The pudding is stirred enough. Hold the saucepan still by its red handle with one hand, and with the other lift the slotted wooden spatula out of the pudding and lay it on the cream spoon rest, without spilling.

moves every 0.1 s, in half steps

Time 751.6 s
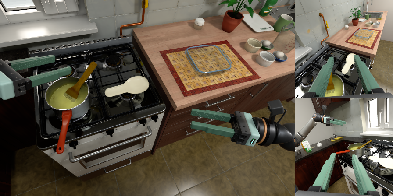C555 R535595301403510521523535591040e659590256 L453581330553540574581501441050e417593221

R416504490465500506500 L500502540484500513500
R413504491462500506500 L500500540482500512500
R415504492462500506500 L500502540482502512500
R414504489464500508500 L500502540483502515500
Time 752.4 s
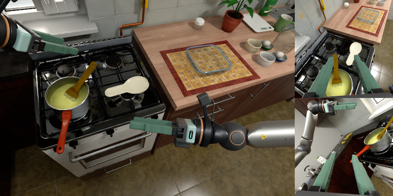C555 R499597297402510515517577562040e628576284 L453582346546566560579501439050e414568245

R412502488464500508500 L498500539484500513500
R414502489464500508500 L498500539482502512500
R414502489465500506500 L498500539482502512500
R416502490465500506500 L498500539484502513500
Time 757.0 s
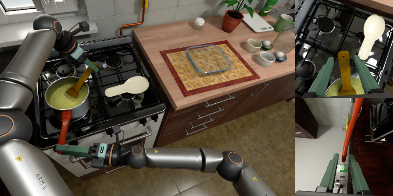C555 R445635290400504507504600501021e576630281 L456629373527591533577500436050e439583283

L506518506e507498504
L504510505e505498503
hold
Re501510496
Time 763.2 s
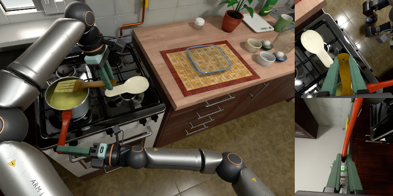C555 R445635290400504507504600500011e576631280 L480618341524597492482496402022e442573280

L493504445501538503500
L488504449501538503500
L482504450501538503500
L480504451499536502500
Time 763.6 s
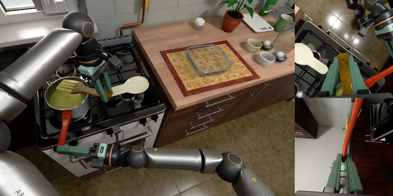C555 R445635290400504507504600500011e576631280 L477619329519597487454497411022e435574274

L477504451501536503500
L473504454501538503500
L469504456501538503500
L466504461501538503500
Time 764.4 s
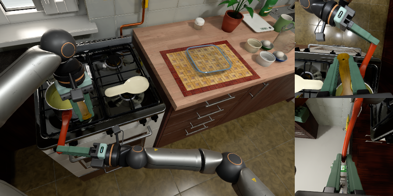C555 R445635290400504507504600500011e576631280 L463621312507598482414497449022e425579262

L453504474503538502500e484500466
L452504478502538504500e485502469
L449504483502538504500e488502471
L448504488502538501500e490502472
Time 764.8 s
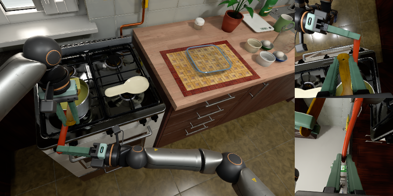C555 R445635290400504507504600500011e576631280 L452622307501598482403496475022e422579255

L449504490503538499500e490504472
L447504497503538499500e490502475
L450504500503538502500e494498480
L457504508503540502500e501488484
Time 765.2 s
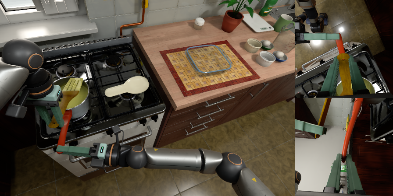C555 R445635290400504507504600500011e576631280 L441623306497599485400497503022e420580249

L467504514503540502500e507478490
L482504524504536501500e513468499
L495506533504536501500e516470508
L509506542504538501500e519476522
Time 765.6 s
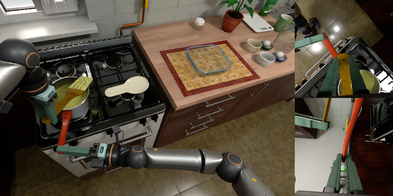C555 R445635290400504507504600500011e576631280 L437624310492599489405496531022e422574249

L519506548504538501500
L527506554506536499500
L531506559504536498500
L539508568503536499500
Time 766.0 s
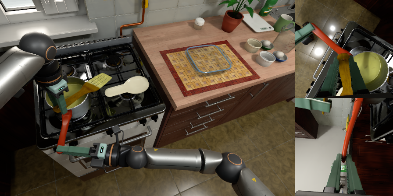C555 R445635290400504507504600500011e576631280 L442625322490599494418495557022e428570257

L546510573502536501500
L549512575503538502500
L549514575504538501500
L553520580505538496500
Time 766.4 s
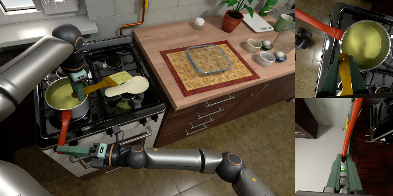C555 R445635290400504507504600500011e576631280 L452628338487599498437494577022e439567271

L555528581507536493500
L547540574508532491500
L536550562510528492500
L518558543512520489500
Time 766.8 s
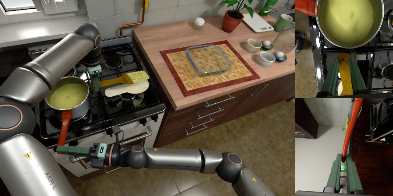C555 R445635290400504507504600500011e576631280 L462637354493600505457492590022e446571282

L507564526512514486500
L497560515510508488500
L498550511508506491500
L498528506506504494500
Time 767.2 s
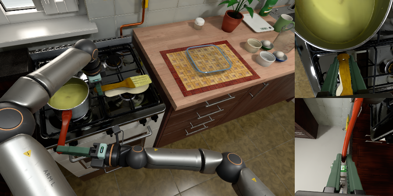C555 R445635290400504507504600500011e576631280 L463648358501599512463489592022e442578283

hold
hold
hold
hold
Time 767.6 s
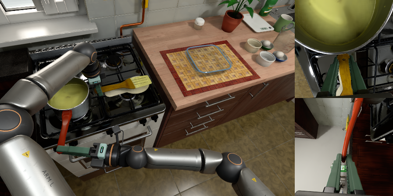C555 R445635290400504507504600500011e576631280 L463650359503599514464488593022e442578283

hold
hold
hold
hold
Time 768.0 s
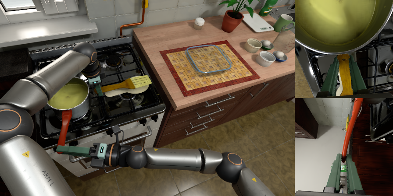C555 R445635290400504507504600500011e576631280 L463650359503599514464488593022e442578283

hold
hold
hold
hold
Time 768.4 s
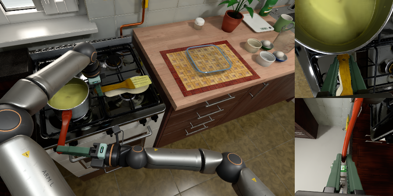C555 R445635290400504507504600500011e576631280 L463650359503599514464488593022e442578283

hold
L502514501503500495500
L502526501507502493500
L501528498507502493500
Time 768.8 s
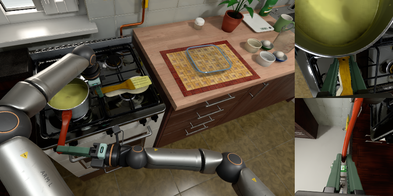C555 R445635290400504507504600500011e576631280 L463653359506599516464487593022e440580282

L503522499
L500516500502500497500
L500512500
L500508500
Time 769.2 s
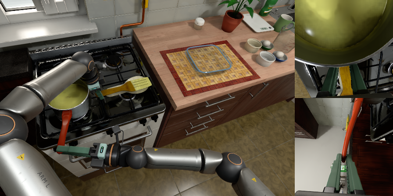C555 R445635290400504507504600500011e576631280 L463657359508598518464486592022e438582281

hold
hold
hold
L500498500500500500512
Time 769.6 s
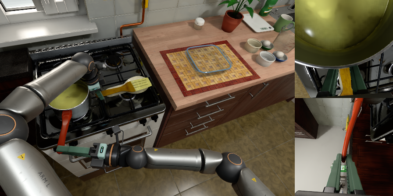C555 R445635290400504507504600500011e576631280 L463657359508598518465486592022e438582281

hold
L500500500
hold
R500500500502500501535 L499494497
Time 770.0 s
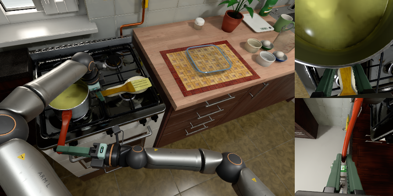C555 R445635290400504507504600500011e576631280 L463657359508598518465486592034e438582281

L497476493
L496456488500500500513
L496442481
L498430475
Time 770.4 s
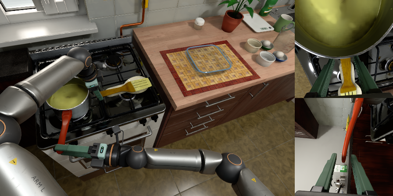C555 R445635290400503507503600500040e576632280 L462649356508598518464486592047e436579278

L498422467
R508500498 L498428467
R525500498 L498444475
R540498497 L500464486
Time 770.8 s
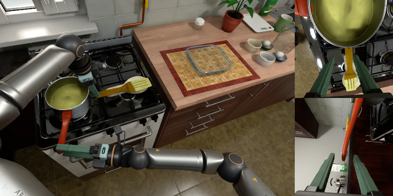C555 R447635289400503507503600501046e578633281 L462634350508598518465486592047e434574271

R547498497 L500484493
R557498494
R573498490
R586496489
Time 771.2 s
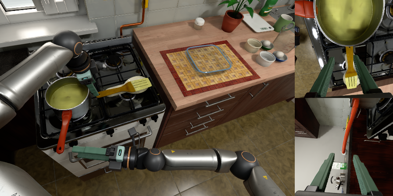C555 R460635288400504507504600501046e591635283 L462632349508598518464486592047e433573270

R587496488
R579498489
R560498492
R538498494
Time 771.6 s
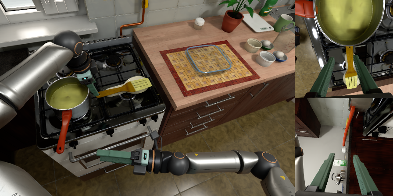C555 R477634286400504507504600500046e608636283 L462632349508598518464486592047e433573270

R518500498
hold
hold
R498500499
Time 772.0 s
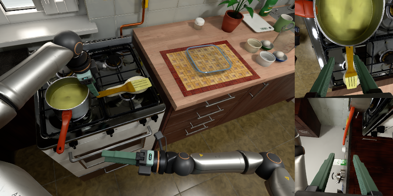C555 R479634285400503507504600500046e610636283 L462632349508598518464486592047e433573270

hold
L502490497
L509470487
L516452475
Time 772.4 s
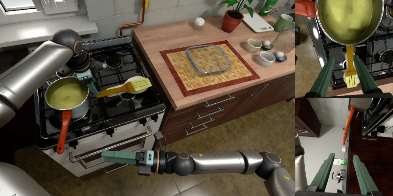C555 R479634285400504507504600500046e610636283 L462630348508598518464486592047e433572270

L520442470
L519442472
L515454477
L511472483
